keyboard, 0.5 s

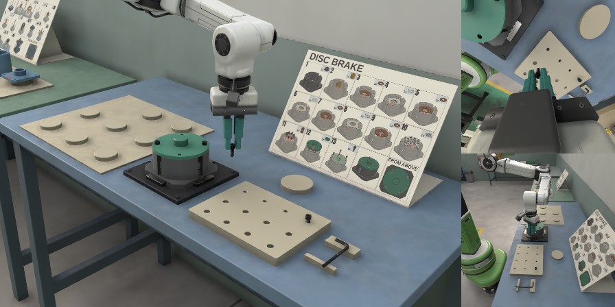R 18 494 1083, 0 100 0, 99 0 15, 12. Base. Camera 641, 1 43 90, 100 -3 0

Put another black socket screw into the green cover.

> a89 f4 w48 q23 x12
